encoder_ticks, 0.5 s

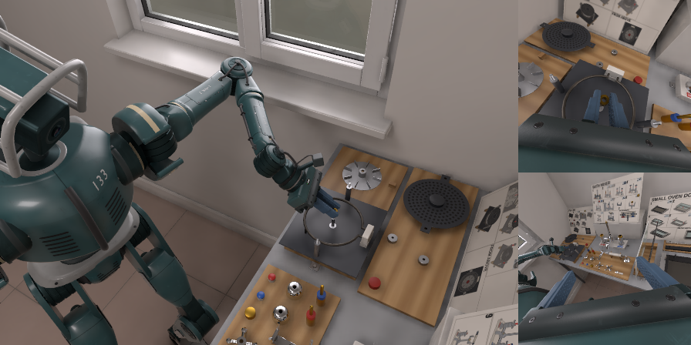R joints 98 89 -39 124 -50 73 9, 315 -244 458, 56 68 -47, 73 -67 -10, 110. L joints 100 103 -113 134 31 -62 -105, 401 472 120, 67 36 -64, 47 -88 -1, 16. Torso joints 380. Base. Camera 779 -93 994, -51 45 -74, 70 71 -6
3159,3060,1605,3457,1478,2880,2145,110,3189,3225,761,3571,2397,1339,858,16,380,0,0,2048

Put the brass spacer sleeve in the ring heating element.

3159,3060,1605,3457,1478,2880,2145,110,3182,3223,753,3567,2384,1347,869,0,380,0,0,2048
